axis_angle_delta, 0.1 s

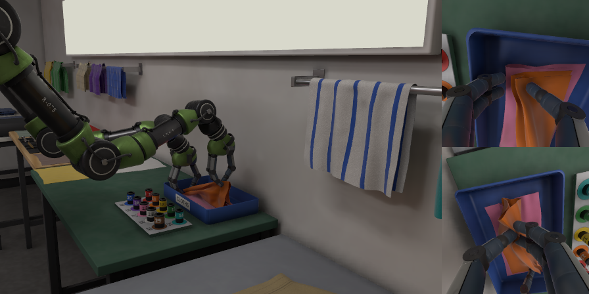R 700 -160 106, 0 0 -100, -99 10 0, 0, tips 0 -5 146, 12 5 147, -12 5 147. L 661 15 37, 0 0 -100, 100 0 0, 30, tips 0 24 146, 12 -23 147, -12 -23 147. Base. Camera 22 -1211 487, 53 82 -21, 84 -54 0

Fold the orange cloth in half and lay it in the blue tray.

right position: 0.6 0.2 0.9; gripper: 0.1; thumb: 0.0 2.6 -1.6; index: 0.0 -2.2 -1.2; middle: 0.0 -2.2 -1.2
left position: 0.0 0.0 0.0; gripper: 3.0; thumb: 0.0 0.0 0.0; index: 0.0 -0.1 0.0; middle: 0.0 0.1 0.0
base: 0.0 0.0 0.0
